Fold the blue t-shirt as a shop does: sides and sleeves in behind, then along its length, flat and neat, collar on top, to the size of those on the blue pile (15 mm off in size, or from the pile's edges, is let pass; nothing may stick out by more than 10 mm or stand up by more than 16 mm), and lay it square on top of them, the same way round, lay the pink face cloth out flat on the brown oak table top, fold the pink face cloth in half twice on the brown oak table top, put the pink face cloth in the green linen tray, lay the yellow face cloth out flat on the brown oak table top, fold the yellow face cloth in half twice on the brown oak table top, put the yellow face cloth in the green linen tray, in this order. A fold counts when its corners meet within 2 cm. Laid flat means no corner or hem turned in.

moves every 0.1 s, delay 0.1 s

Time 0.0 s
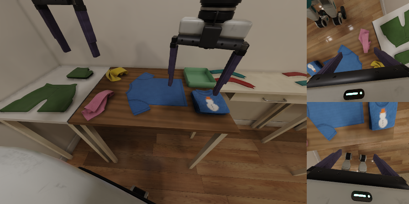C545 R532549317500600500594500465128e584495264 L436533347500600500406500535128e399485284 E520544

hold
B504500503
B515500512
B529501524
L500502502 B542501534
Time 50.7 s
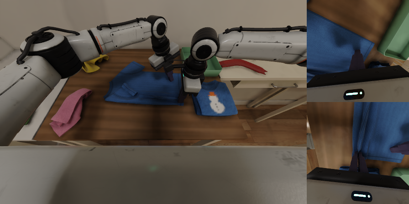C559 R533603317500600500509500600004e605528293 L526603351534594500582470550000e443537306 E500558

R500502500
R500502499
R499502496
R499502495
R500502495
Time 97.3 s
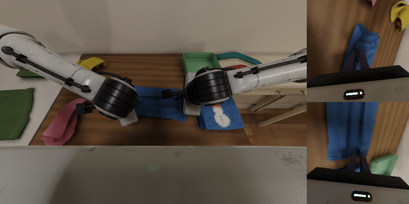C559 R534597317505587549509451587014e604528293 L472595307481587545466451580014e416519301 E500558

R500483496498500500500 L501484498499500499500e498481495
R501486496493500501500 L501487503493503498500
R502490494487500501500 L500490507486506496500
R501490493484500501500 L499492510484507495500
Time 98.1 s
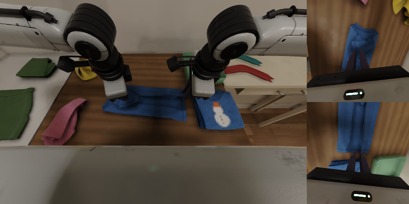C559 R534585312501598518510482598014e608522290 L472585311494598517475483595014e400516293 E500558

R501490493485500501500 L499491509485507495500
R501494495491500501500 L499495505491504497500
hold
R500500500500500500500 L500499500
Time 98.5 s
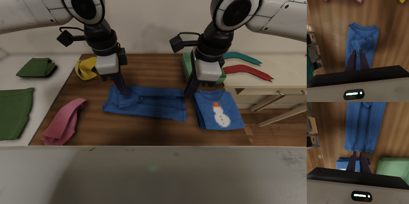C559 R535582309500600501510500599014e607522290 L471582314501600499482501598014e399518292 E500558

hold
B500500499
B500500489
B500500473
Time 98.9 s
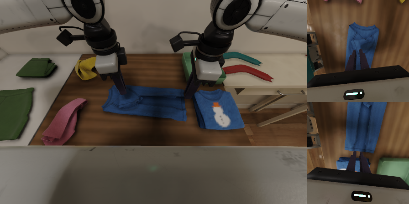C559 R535582310500600501510499599014e608522289 L471582314501600499482501598014e400518293 E500558

R502500500 L501500500 B500500461
B500500461
B500500473
hold
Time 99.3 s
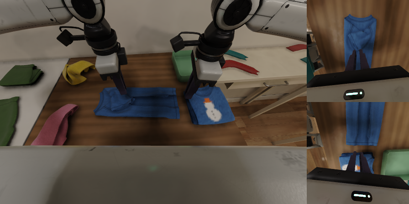C559 R535582310500600501510499599014e607522290 L471582314501600499482501598014e399518292 E500558

R498500500
R499500500
hold
hold
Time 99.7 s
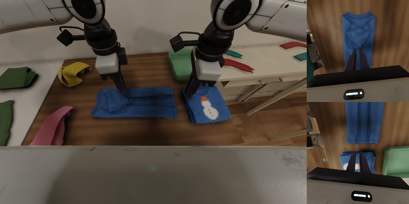C559 R535582310500600501510499599014e608522290 L471582314501600500482501598014e399518292 E500558

hold
R499501496499507501500 L504500511499507500500
R498501492499513501503 L509500522499514501503
R498502491499515501500 L511500525499517502500
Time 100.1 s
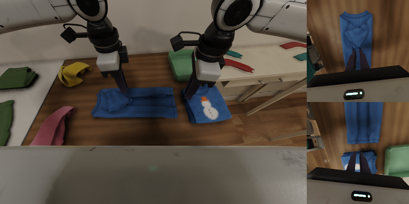C559 R535582308499600500518500598014e608522290 L473582318501600499489501599014e400518293 E500558

R498502491499516501500 L511500523499517501500
R498502492498516502500 L511500522499517501500
R497502492498516502500 L512501521499517501500
R497502492498516502500 L513501518500516501500
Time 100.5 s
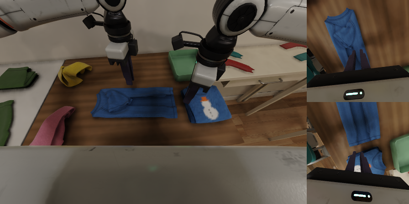C559 R534583305497600499541503591017e609523289 L477582328498600496516504599017e410519298 E500558

R497503493499515501503 L513500516500516501500
R497503493499515501500 L514500515499517501500
R496503494498515502500 L514500513499517501504
R496503495498516502500 L515500509500516501500e521497505
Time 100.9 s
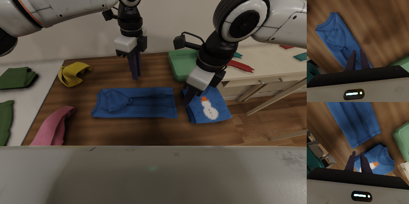C559 R532584301494600498561505579020e609523289 L484582335495600495540506591017e420520302 E500558

R497504495499516501500e502498498 L516500506500516501505e520496504
R497504495499515501500 L517500504499517501500
R496503496498515502503 L518501502499517501500
R496504497498516502500 L520502499499516501500
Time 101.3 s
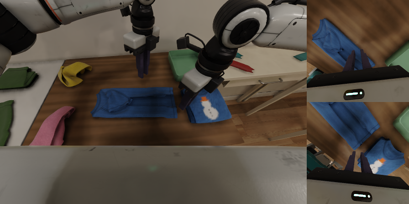C559 R531586299492600497578508562020e610523288 L491582338492600495562509578022e429519304 E500558

R496504497499516502505 L522502498499516501500
R496504497499515501500 L524502498499516500500
R495504498499515501500 L524503497499517500503
R494505498499515502500 L524504496500517501500
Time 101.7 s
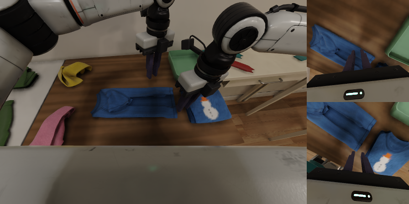C559 R529588298489599498592511538025e610524288 L502583336490599495582511557022e442520305 E500558

R494505498498515502500 L524504495500516501504
R494505498498516502500 L524505495499516501500
R495506499499516501503 L523505495499517501500e525499497
R497507499499514501500 L521506495499517501500
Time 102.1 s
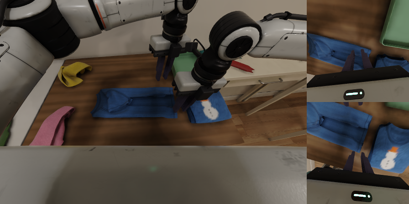C559 R526590297486599499597514517025e610525288 L511585334487599497592513537026e451521305 E500558

R497506500499512502500 L520506496499516501500
R499506501499508501500 L518508496499516501500
R500506500 L515508496499516500503
R499507500 L512509498499512500500
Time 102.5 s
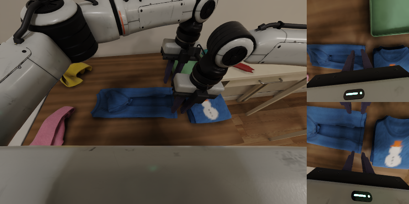C559 R525593297485599499599515502028e610527288 L520588332485599498598516512026e461522303 E500558

R499508500e501500500 L510512499500507500500
R500508501 L509518498500503500500
R500506502 L506520498500501500503
R500504501 L503513499
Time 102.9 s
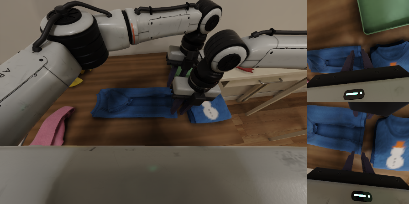C559 R525596298485599499599515502028e610527288 L524594331484599499599516502029e466526302 E500558

hold
hold
L500500500
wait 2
R500504500 L500504500
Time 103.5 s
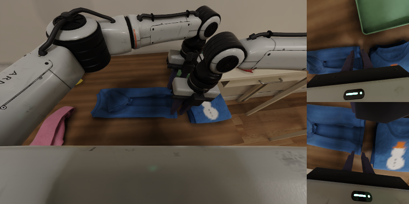C559 R525597298484599499599516502028e610528288 L525597331484599499599516502029e466528302 E500558

R500508500 L500508500
R500510500 L500510500
R500509500 L500509500
R500509500 L500509500
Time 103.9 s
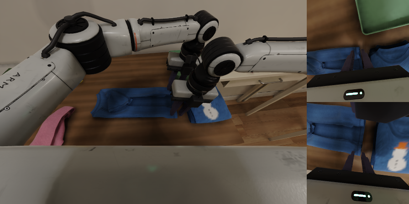C559 R525599298484599499599516502028e610529289 L524600331484599499599516502029e466529302 E500558

R500509500 L500509500
R500505500
hold
R500500500 L500500500
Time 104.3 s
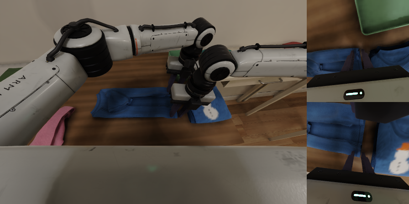C559 R525603298485599499599515502028e610531289 L524603331484599499599516502029e466531302 E500558

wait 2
R500501500 L500501500
R500503500 L500502500
R499504500 L500503500
R499504500 L500503500
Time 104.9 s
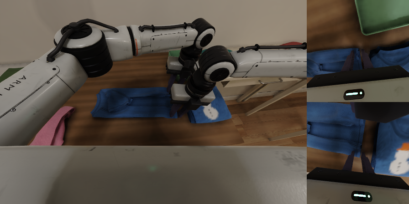C559 R525603298484599499599516502028e610532289 L524603331484599499599516502029e466531302 E500558

R499504500 L499503500
hold
L499503500
hold
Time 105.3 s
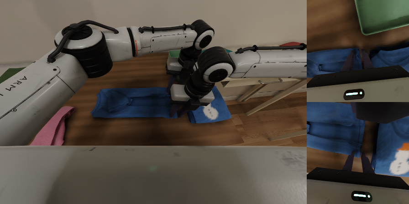C559 R525604298485599500599515502028e610532289 L525604332485599500599515502029e466532302 E500558

R499504500500500501500
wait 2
R499504500500500501496 L499503500500500501495
R498503500 L498503500
R497503500500500501492 L497503500500500500491
hold
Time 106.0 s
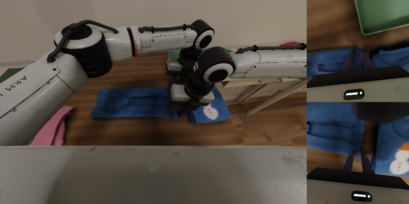C559 R525604298486599500599514502025e610532289 L524604332485599500599515502029e466532302 E500558

R497503500500500501492 L497502500500500501496
R496503500 L496502500499500501493
R497503500500500501497 L497502500499500501493
R496503500 L498502501500500500500
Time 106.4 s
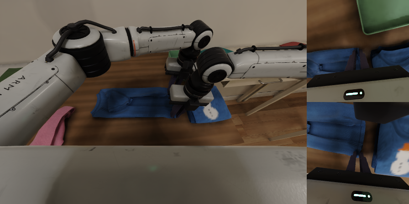C559 R525604298485599500599515502014e609532290 L523604331485599500599515502014e465532302 E500558

R497503499499500500496 L498503500500500500497
R496503499 L497503500
R498503500500500500497 L498503500
R498503500 L498503501
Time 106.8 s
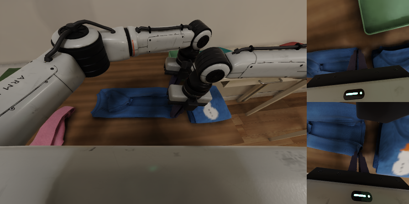C559 R523604298484599500599516502004e608532290 L523604331484599499599516502006e464532303 E500558

R498504500 L497503501
hold
R499504500 L497503500
R499503500499500500490
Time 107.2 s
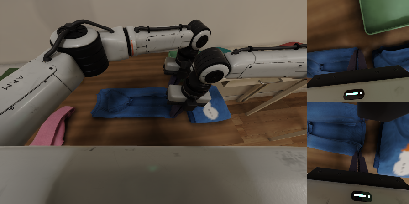C559 R523604298484599500599516502004e608532291 L522604331484599499599516502006e464532303 E500558

hold
R500504500
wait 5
R500502500 L499501501
R500496500 L499495501
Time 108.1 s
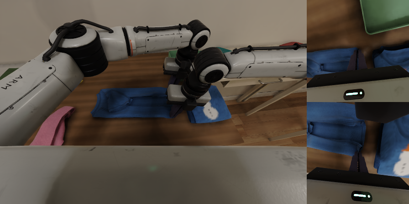C559 R522604298484599500599516502003e608532291 L522604331484599499599516502005e463532303 E500558

R500488500 L498488500
R499483499 L498483500501501500500
R499482499500500499500 L499481500
R499483500500500498500 L498482500500500499500
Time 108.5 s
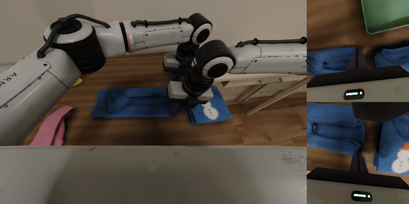C559 R522599298484599500599516502003e608530291 L521599331484599500599516502005e462530303 E500558

R498483500500500497500 L498483500500500498500
R497483500 L497483500500500498500
R496483500500500498500 L496483500500500498500
R495483500499500497500 L495483500500500498500
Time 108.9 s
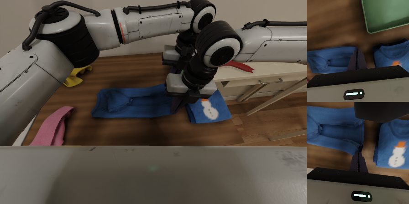C559 R521592297487599500599513502003e605525292 L520591331487599500599513502005e459526304 E500558

R495483500499500497500 L495483500500500497500
R495484500500500498500 L496483500
R495484500501500498500 L495484500499500498495e491490500
R495483500500500497500 L495483500499500497500
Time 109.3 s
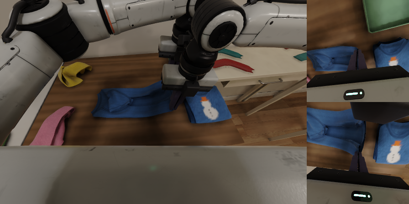C559 R519584298491600499600509502003e600521295 L518584331490600501600510502005e455523304 E500558

R494482500500500497500e486485504 L494482500500500497500
R493482500500500497500e488483503 L494482499500500498500
R493483500500500497500 L493482500500500498500
R493484500500500497500 L492484500500500497500
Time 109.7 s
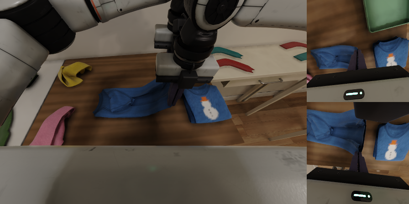C559 R516576297495600500600505502003e595514296 L516576331494600500600506502004e450518304 E500558

R492485500500500497500 L491486500500500497500
R491488500 L491488499500500498500
R490490500500499498500 L490490500500500498500
R489492500 L489492500
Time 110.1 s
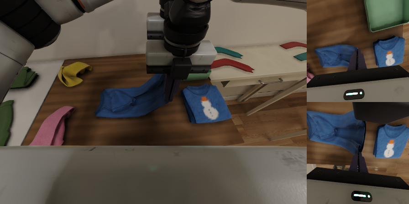C559 R513569297499600500600501502003e588509298 L512569331498600501600502502004e444516304 E500558

R487493500 L487493500
R485494499 L485494500
R484495499 L484495500
R482496500 L482495499
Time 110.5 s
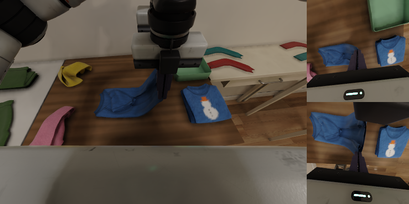C559 R507566297500600500600500503003e581507299 L506566331500600501600500502004e438515304 E500558

R481496500 L481496499e481495497
R480497499 L480497499e481492496
R481499499 L481498500e482490495
R488500500 L489500500e488493496
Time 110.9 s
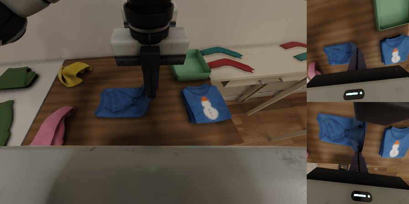C559 R499564297501600499600499503003e573505300 L498564331500600501600500502004e430513303 E500558

L496500500
hold
hold
hold
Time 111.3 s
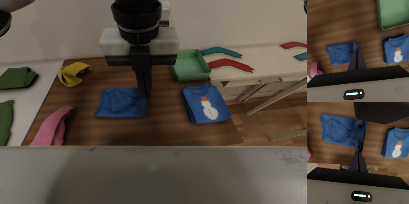C559 R496564297500600500600500503003e570505301 L495564331499600500600501502004e427511302 E500558

hold
hold
R492499500 L493500500499500496500
R484499501 L485500501498500493500
R481499501 L481500501498499491500
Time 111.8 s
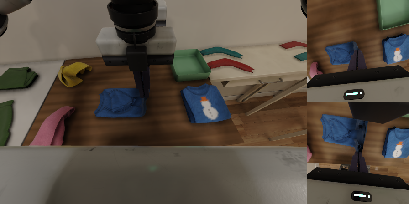C559 R493564297500600499600500503003e569505301 L492564331503600500600497502004e424512302 E500558

R482500501501501500500 L482500501497499492500
R482500501 L483499501497500492500
R482499501 L482499501498500492500
R481499501 L481500500498500492500
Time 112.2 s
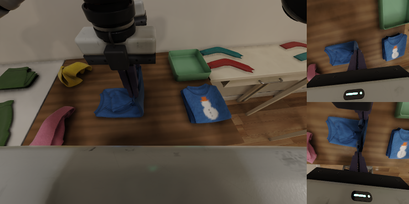C559 R484564298501600500600499502003e559504301 L483564331517598496598483503004e409518298 E500558

R483499501 L483500500498500492500
R490500501 L490500500498500495500
hold
hold
